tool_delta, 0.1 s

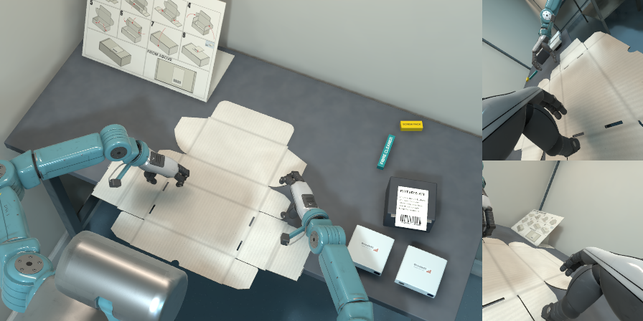R 90 1602 872, -39 82 41, 2 -44 90, 70, tips 16 4 124, 21 89 125, 4 89 125. L -218 1606 926, -2 99 13, -100 -2 4, 50, tips 15 -14 124, 21 -78 125, 4 -79 125. Base. Camera 2454, -1 85 52, 100 1 0

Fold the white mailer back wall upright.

R497501500504512515499t500500500i500500500m500500500 L538485495489502517499t500499500i500498500m500499500 B500500500
